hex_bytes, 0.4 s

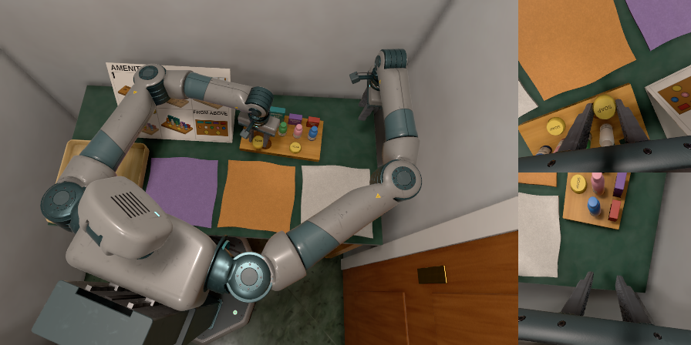R 366 993 591, 0 100 1, 11 -1 99, 44. L -1 1072 512, -1 100 0, -93 -1 37, 44. Base. Camera 1161, 0 94 34, 100 0 0

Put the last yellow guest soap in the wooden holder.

800800800800800800A7E73476995B800800800ACF800800800
